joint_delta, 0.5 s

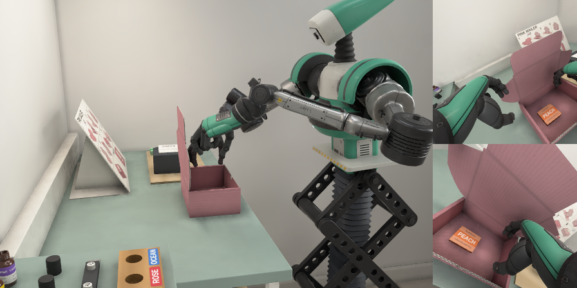R joints 57 23 -59 113 25 -99 63, 479 -6 975, 1 0 -100, 100 1 1, 67, tips 15 6 124, 24 88 125, 6 88 125, -10 40 65, -21 39 59. L joints 50 73 -36 119 77 -56 38, 502 212 1073, 8 -38 -92, -98 16 -15, 44, tips 14 -18 124, 24 -76 125, 6 -76 125, -10 -40 67, -21 -39 60. Torso joints 286. Base. Camera 685 1295 1377, -17 -95 -25, -98 18 -1

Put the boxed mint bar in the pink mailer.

R442724614613613569423514t500491500i500508500m500508500r500500500l500500499 L501500500500500499500501t500500500i500500500m500500500r500500500l500500500 B500500500
